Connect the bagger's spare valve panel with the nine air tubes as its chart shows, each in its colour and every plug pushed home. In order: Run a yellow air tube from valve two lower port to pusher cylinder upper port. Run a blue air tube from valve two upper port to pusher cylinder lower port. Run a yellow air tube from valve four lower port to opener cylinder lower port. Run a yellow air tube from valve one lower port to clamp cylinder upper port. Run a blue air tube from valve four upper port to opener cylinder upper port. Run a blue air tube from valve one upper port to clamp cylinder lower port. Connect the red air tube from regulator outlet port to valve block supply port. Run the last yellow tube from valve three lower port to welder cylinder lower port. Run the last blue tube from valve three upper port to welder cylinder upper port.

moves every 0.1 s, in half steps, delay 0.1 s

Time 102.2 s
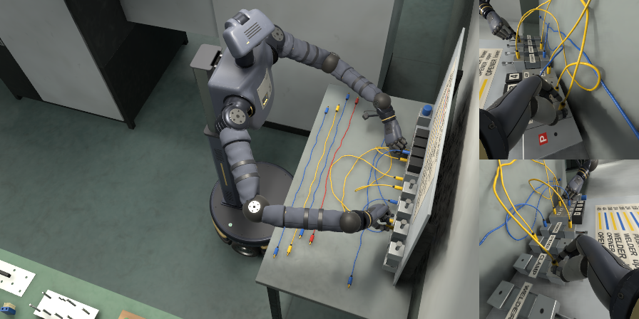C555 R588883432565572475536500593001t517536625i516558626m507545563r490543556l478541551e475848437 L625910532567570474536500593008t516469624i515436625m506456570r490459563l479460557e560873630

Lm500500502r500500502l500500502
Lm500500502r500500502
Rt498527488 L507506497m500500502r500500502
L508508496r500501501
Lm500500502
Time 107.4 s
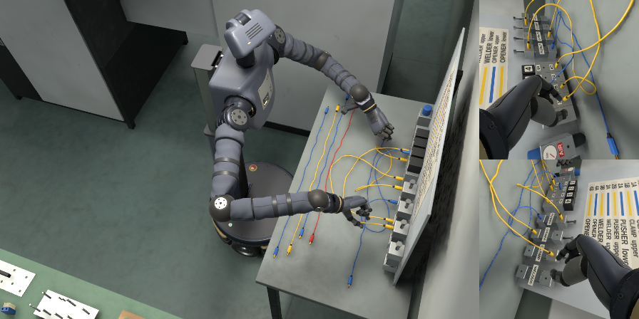C555 R563869430548572449572501569012t515528624i515566626m507544574r490540566l478539559e445833433 L611898547571571501498500600011t515472624i515435625m506457574r490460566l478461559e549882641

R477514474500538500500 L493498524500464500500
R482520470500538500500 L498498523502464501500
R486524468498536499500 L504500522502466501500
R490528469498536499500 L508502520501466498500
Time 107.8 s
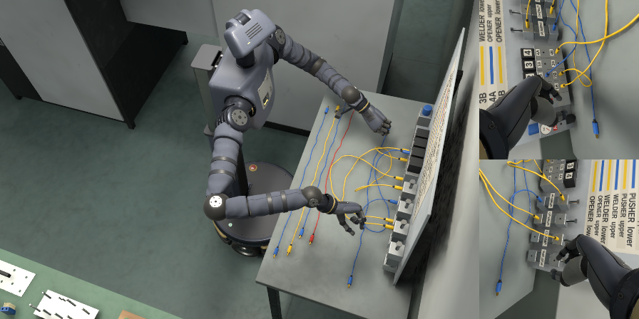C555 R558873423532571438589501546012t515528624i515566626m507544574r490540566l478539559e443833433 L609898553568571520471500596011t515472624i515435625m506457574r490460566l478461559e545887637

R496532468500538500500e518514498 L512502518501464498500
R498534464500538500500 L516500516500464500500
R504536463500536500500 L520502514500466500500
R504542463499536502500 L520504514502466501500
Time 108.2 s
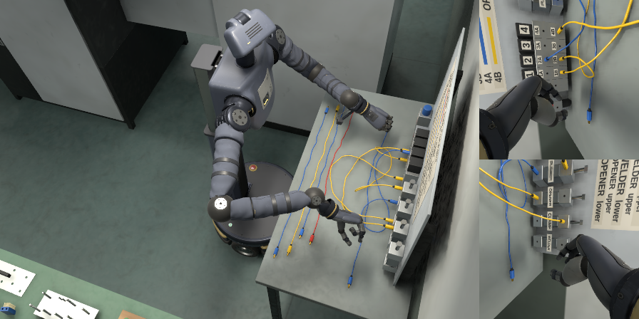C555 R556880415514571431598500520012t515528624i515566626m507544574r490540566l478539559e449837433 L612898558560571537447501585011t515472624i515435625m506457574r490460566l478461559e544889629

R502544462497538500500 L520506514503466500500
R501548464498536499500 L520510514501466498500
R502554467500536500500 L518516516500468500500
R500558468500534500500 L517522514500470500500
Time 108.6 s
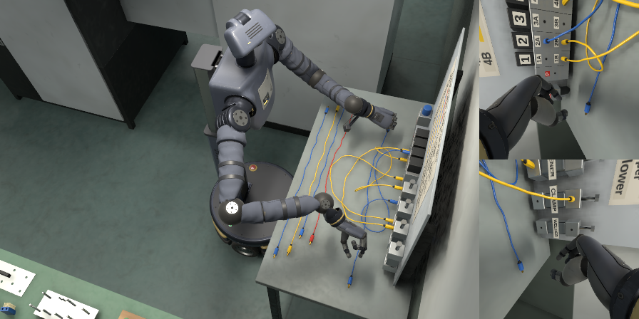C555 R556890407494571430600500492012t515528624i515566626m507544574r490540566l478539559e457846434 L616900562548571552427500568011t515472624i515435625m506457574r490460566l478461559e544890621

R498562472499530502500 L515528513500472500500
R497562476499524502500 L511530513500476500500
R498554482498520499500 L507532510501482498500
R495546487498516499500 L506532509501486498500
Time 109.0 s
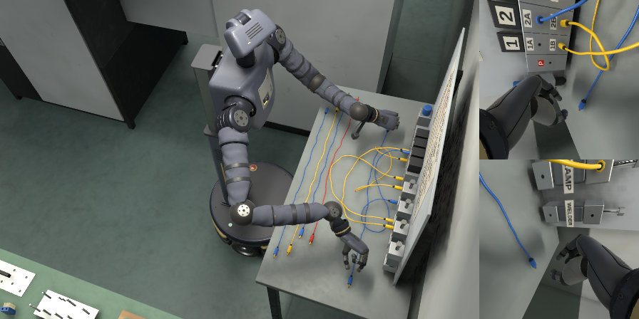C555 R555904401479571433596500470012t515528624i515566626m507544574r490540566l478539559e464854437 L618906565537571560415500552011t515472624i515435625m506457574r490460566l478461559e543891616

R496536492500510500500 L504526508500488500500
R499522494500506500500 L502518504500492500500
R500510497
hold
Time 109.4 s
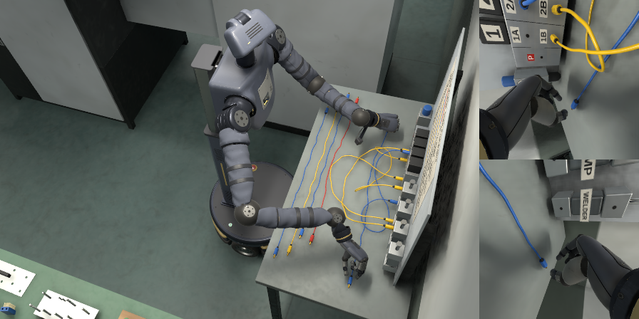C555 R555911399474571434593500463012t515528624i515566626m507544574r490540566l478539559e466857439 L619911566532570564411500545011t515472624i515435625m506457574r490460566l478461559e542891615

hold
hold
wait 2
L499498502
L496496502
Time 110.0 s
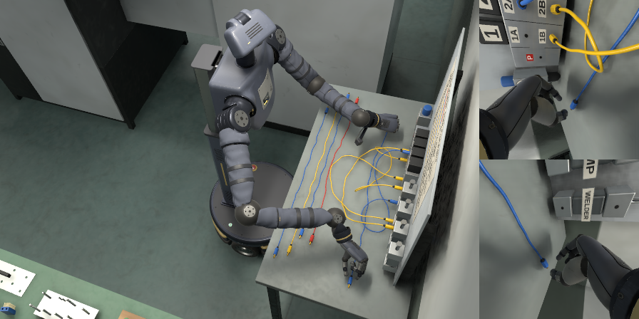C555 R554911399474571434593500463012t515528624i515566626m507544574r490540566l478539559e466857439 L619911566532570563411500545011t515472624i515435625m506457574r490460566l478461559e542891615

hold
hold
hold
R500516500 L500516500
R500530500500498500500 L499532502
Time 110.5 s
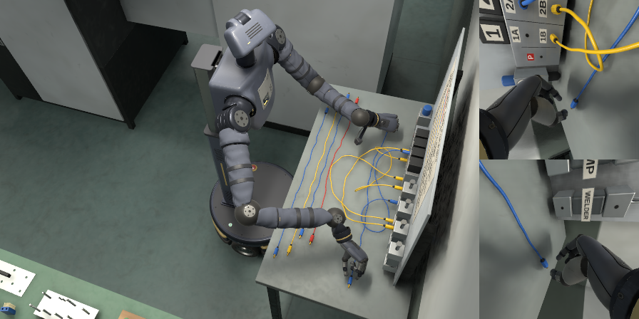C555 R555911399474571434593500463012t515528624i515566626m507544574r490540566l478539559e466857439 L618911567532570563411500545011t515472624i515435625m506457574r490460566l478461559e542891615

R499532502 L499534502500498500500
R498526499 L500528500
R500520500 L500520500
R500514500 L500514500
